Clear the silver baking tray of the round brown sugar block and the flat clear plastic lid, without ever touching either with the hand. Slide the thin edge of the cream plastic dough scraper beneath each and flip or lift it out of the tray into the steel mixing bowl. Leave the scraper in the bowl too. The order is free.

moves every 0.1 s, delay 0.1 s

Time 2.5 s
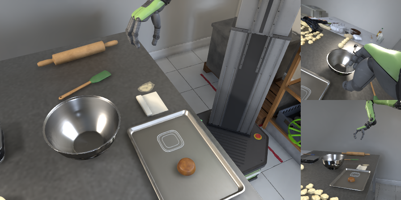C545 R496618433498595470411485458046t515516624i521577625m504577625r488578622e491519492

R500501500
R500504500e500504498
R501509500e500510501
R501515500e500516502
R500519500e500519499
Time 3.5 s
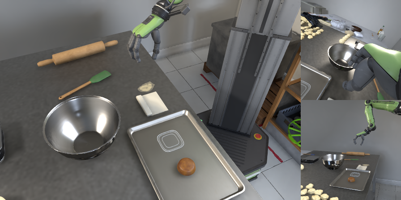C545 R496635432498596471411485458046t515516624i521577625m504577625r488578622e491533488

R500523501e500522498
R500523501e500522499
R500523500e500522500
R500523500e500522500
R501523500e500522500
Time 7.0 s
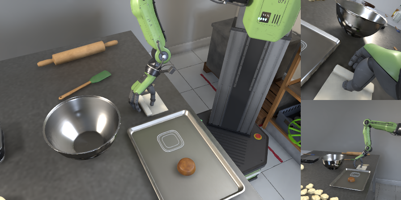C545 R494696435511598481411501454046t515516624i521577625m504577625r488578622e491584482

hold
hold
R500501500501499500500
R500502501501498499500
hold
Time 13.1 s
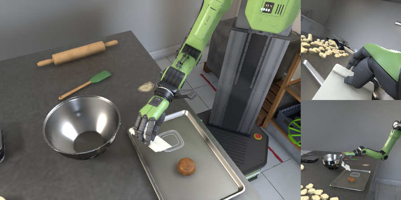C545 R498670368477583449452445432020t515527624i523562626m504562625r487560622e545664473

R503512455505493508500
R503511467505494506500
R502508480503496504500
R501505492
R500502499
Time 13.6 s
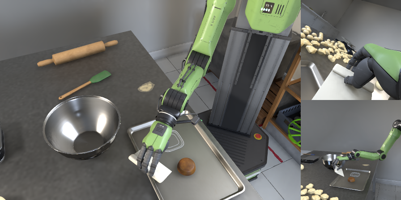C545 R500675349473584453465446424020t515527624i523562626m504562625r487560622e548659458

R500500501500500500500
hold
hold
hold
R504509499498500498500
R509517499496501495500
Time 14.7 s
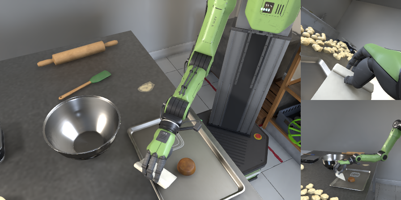C545 R504683350477583450462445426020t515528624i521563626m504562625r487560622e551662461

R533501532500497500500
R539499538500497500500t503542479
R540499538500496500500t502543478i505474489m500491497r501497499
R540500537500496500500i504473489
R538500534500497500500
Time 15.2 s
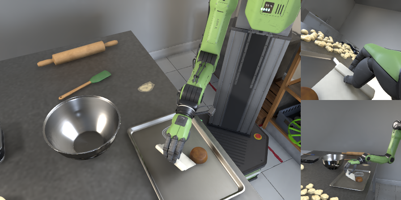C545 R524683369479583448467445424019t517529624i516564626m503561625r488556620e565671481

R524499522t501542478i504472488m501490496
Rt501542479
Rt500541481m501490496
Rt501540481i498474488
R501500499t501539482i498474489m500491496
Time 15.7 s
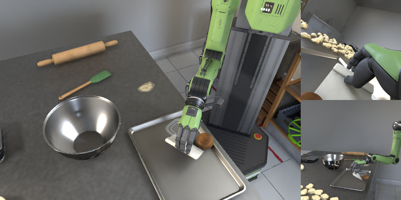C545 R530683375480583448468445423019t516528624i521563626m505562625r488560622e570672486

Rt501538483i499475490m500491496
R501500500500500500500t501539482
R501500499t501540481i505474490m501491496
Ri503474489
R501500500
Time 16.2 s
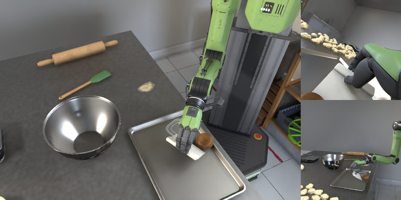C545 R530683374481583448468445423019t516528624i515564626m503562625r488558621e570672486

hold
hold
hold
R497495502499500500500
R495489504497501501500
R498480508495501501500t500540481i504473489
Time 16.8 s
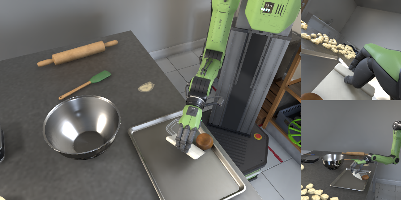C545 R529681375480582447468443424019t516528624i516564626m503562625r488558621e570673487

R503475513493501501500
R512477521491500502500
R520483529491499504500
R524491533491500504500
R523500532492501504500
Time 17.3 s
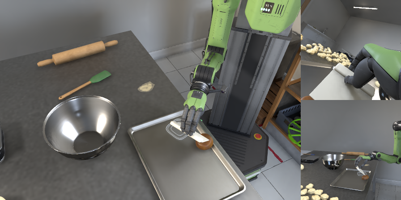C545 R537671387476572435471431434019t515528624i515564625m503562625r488558621e578673501

R518509525495501503500t499540481i504472488
R510514515497501502500
R501514502
R494510492t501540481i499477490
R491505487501499500500t503540482i498480491
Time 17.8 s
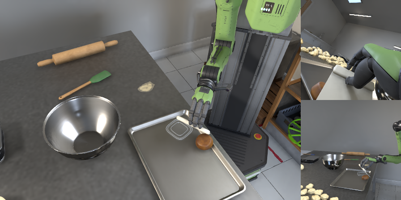C545 R541676393473567431473426438019t511527624i523561625m504562625r488562622e585672509

R491503485501499501500t503539483i497481492m500491496
R493503483502499501500
R496503480t504538483r500490496
R501503476502500500500t505539483i497480492
R504503474504499498500t506540482m501490496
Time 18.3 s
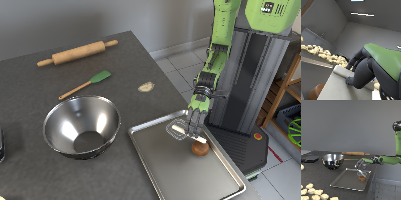C545 R538678383474570433474428436020t511527624i522562626m504562625r487562622e581673499

R505503474504499497500t506541481i498478491
R503502474504499497500
R502502473503498497500
R502502473503498497500
R501503473503498496500
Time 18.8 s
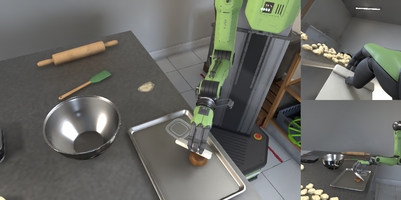C545 R539680369480575438472434430020t512527624i523562626m505562625r487562622e580672483

R500501474503499496500t506540482
R498494479503499497500
R494487484502499498500
R482484488501501500500t506541481
R470486491500502501500
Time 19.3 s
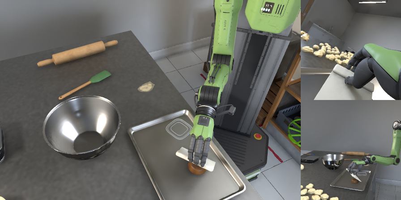C545 R536676358484579441470439427020t514527624i523562626m505562625r487561622e574670472

R460493491500504502500
R456499491500504501500
R462502493501504500500
R472503496501503500500
R484502498500502500500
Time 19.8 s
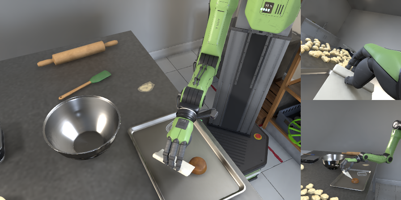C545 R517675354479579443465439428020t514527624i523562626m505562625r487561622e559666467

hold
Rt507541481
hold
hold
hold
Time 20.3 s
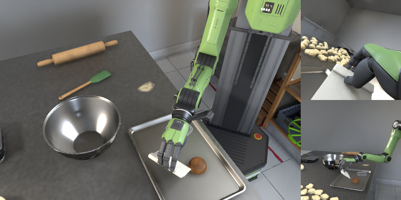C545 R515675354479579443465439429020t516527624i523562626m505561625r487559621e558666467

hold
R500500501
hold
hold
hold
R499509493
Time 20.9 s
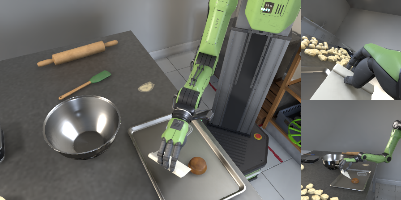C545 R515675354479579443465439429020t516527624i523562626m505561625r487559621e558666467

R499518488
R501521489
R503517495500499500500
R506511501
R510506508t504540482i497476490m500492497
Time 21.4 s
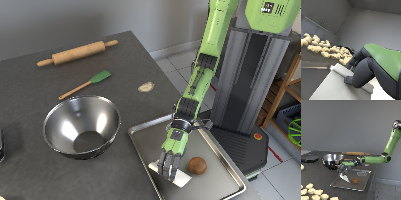C545 R516684351479579442465439429020t517528624i523564626m505562625r487559621e559665465

R523503519500498500500
R536503529500497500500t502538483i495474489m500491496
R543503536500497500500
R542503535500497500500t501537484
R527503522
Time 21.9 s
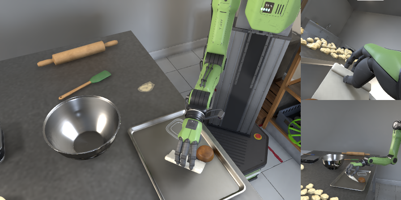C545 R533684365482579441468439428020t518527624i530562626m505562626r487561622e573671479

hold
Rt501536485i490476489m500492496r502491496
hold
R500501500
R499497498501499502500t502537484m500490496
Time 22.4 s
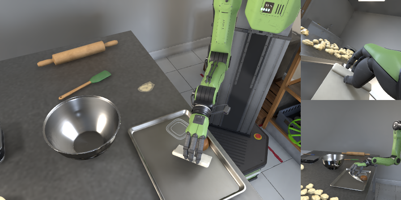C545 R536684367483579442468439427020t517528624i525563626m504563626r488562622e576672481

R495493495502499503500t503539482i495473488m500489495
R485490494502500504500t503540481i495473487r501492497
R475489496503501505500i497473488
R469491500503502505500t503541480i500473488m501491496r500496498
R467494506502503504500t502542479
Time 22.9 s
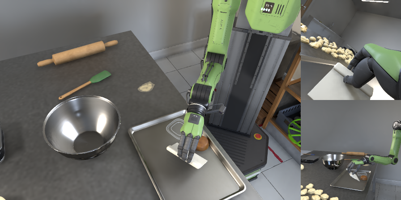C545 R526680365477581446473441424019t518528624i516564626m503560624r489556620e567671477

R470498514501503502500t502543478i504474489r500498500
R474502520501504501500m501491496r500499500
R481506521501503501500t501542478i505473488
R488508517i504472488r500498499
R498508513
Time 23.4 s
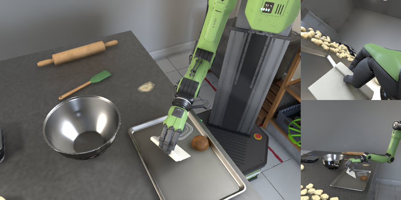C545 R515682374472581449470442424019t518529624i517565626m503561624r488557620e558671486

R507506508500499501500t500542479i503471488
R511503506t500542479i498470486
R510501505t501541480i498471487
hold
R502501500500500500500t501540481
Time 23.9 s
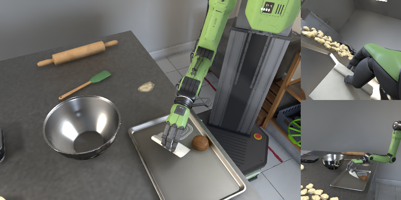C545 R518683377472581448472442424019t516529624i521564626m504562625r488560621e561672489

hold
R500500500
R502500501t501539482i499472488
R517500507501498502500
R531500511501496503500
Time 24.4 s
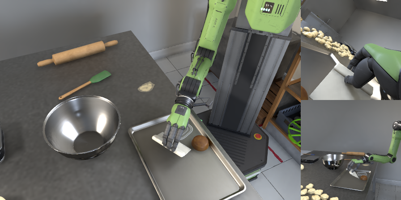C545 R521683378473581448473442423019t515529624i517564626m504562625r488559621e563672490

R525499509500497503500t502540480
Rt502541480m501488495
hold
Rt502541479i504471488
hold
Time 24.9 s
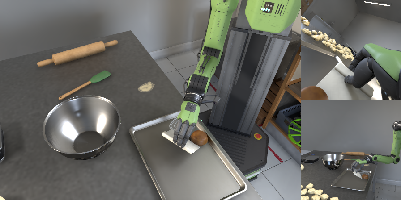C545 R527683380472580447476441423019t515529624i516564626m503562625r488559621e569673493

hold
R505500499503498503500
R510500498507497505500
R512501500509497503500
R510504503510498498500t501541480i503470487
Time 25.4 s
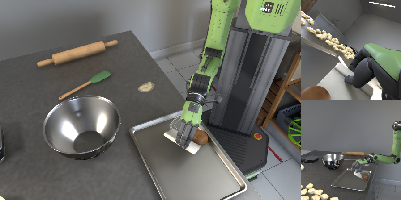C545 R531683380471583453481447417019t515529624i517565626m503562625r488559621e572673490

R507507504511500494500
R504508504511501492500
R501505502507501494500
hold
R500500501
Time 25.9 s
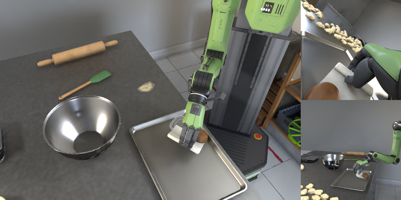C545 R533686382479592466476461411019t515529624i518565626m503562625r488559621e572672486

R500500501500500500500
Rt500541480
R500501500501500500500
R500504502505501496500
R501508504509503492500
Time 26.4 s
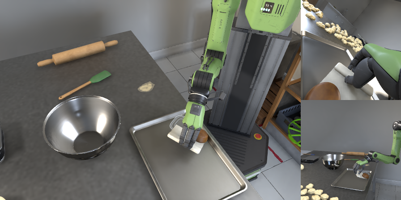C545 R533687382481593469474465410019t514529624i518564626m503562625r488560621e571672485

R498508505510506489500
R494507505509509488500
R493505505506509490500
R494503505504509491500
R495502506502509492500t502540481i502472488r500495498
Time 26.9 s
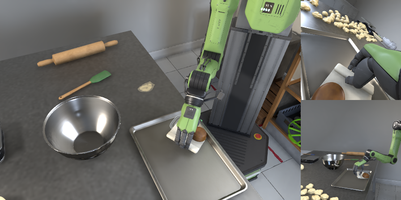C545 R532691386497599484456484411019t513528624i518563626m504562625r488560621e566671481

R495501506502510492500
R495501507501510493500
R496500507501509493500
R497501507501509493500t503540482i502474489m501489495r501495499
R497500507500510493500
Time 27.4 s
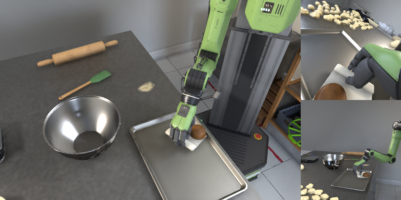C545 R530692389508599485440493420020t512528624i517563626m504562625r487561621e563671482

R496499509500511493500
R495497510500512492500t504540481i505473488
R493494508500512493500
R491492505501512494500
R489487500502510495500t505542480r500495498
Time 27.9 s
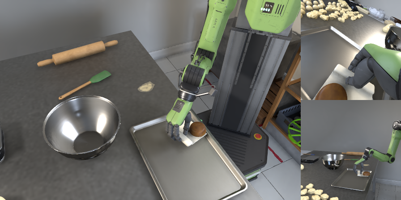C545 R527690393517597482424501435020t511527624i517562625m504562625r487561621e558671484

R488485497502508496500
R492490498501505498500
hold
hold
hold
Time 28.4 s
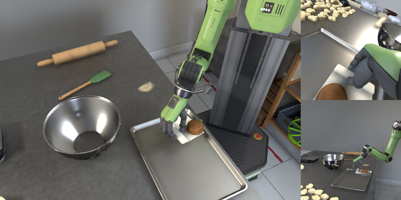C545 R524686393519596482419505442020t511528624i517563625m504562625r487561621e555669481

R495496497500501500500t506542480
R489491494501503500500
R479483491501505501500
R471477489501507501500
R466472488501509501500
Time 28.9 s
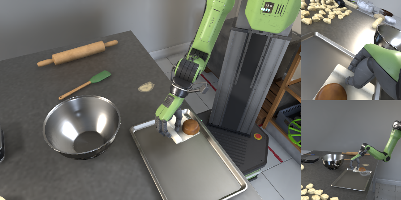C545 R515679389516597481415504448020t512528624i517563625m504562625r487560621e548666475

R463470488501510501500
R462470489501510501500t507542479r500496499
R461470490501510501500
R461471491500510501500
R460473492500510501500
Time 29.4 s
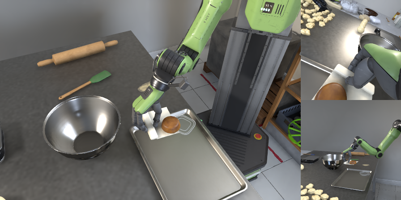C545 R495664384512597480407504464020t512528624i517563625m504562625r486560621e533655462

R458476494500510500500
R456480495500510500500
R453484497500510500500
R452488499500510500500
R452493502500509501500
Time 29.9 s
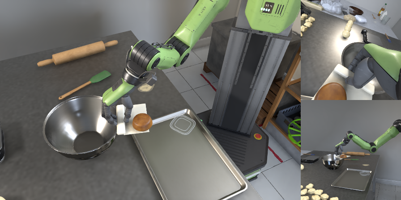C545 R470654381508597479402504482020t512528624i517563625m504562625r486560621e521640455

R452496505500508501500
R452499509500507502500
R453502511500506502500
R454506513500505503500
R457508515500503504500t507542480i502473488
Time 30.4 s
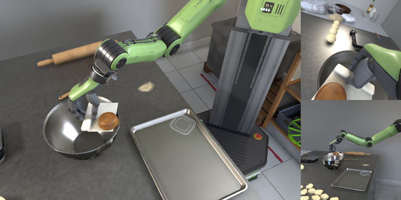C545 R444655386503597478400502494019t513528624i517563625m504562625r486560621e512628454

R466515512500501504500
R475521508500499504500
R485528503500497503500t506541480i497478491m500490496
R492531499500496503500t506541481i496481492
R497533497500495503500
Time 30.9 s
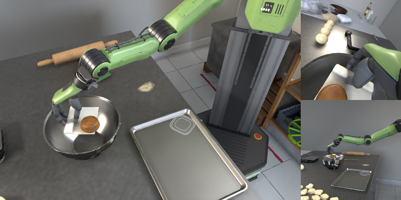C545 R432667389498598478400496492020t514528624i521563626m504562625r486561622e510625455

R499534498500494503500t506540481i499477490m500491496
R500531499500494503500
R500527499500494504500
R500518498500492507500i498477491
R499509497500491510500
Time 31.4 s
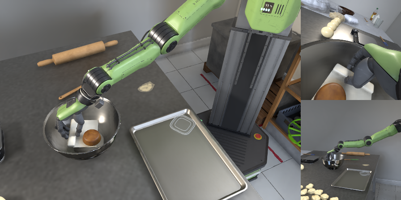C545 R431682388493597478403488479020t515528624i522563626m504562625r486561622e512629455

R498501495499490512500
R497496494499489513500
R498495494498490513500
R498494494497491513500
R499493494496491512500
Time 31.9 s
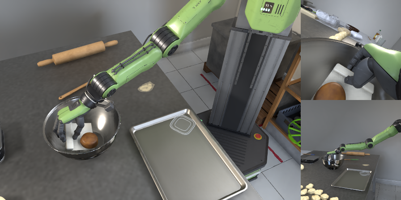C545 R429681385475593472414466463020t515528624i521563626m503562625r486561622e514636460

R499492495495492512500
R500493496495493511500
R501494496495493510500
R501495496496495508500i499475489r501495498
R501498498498497505500
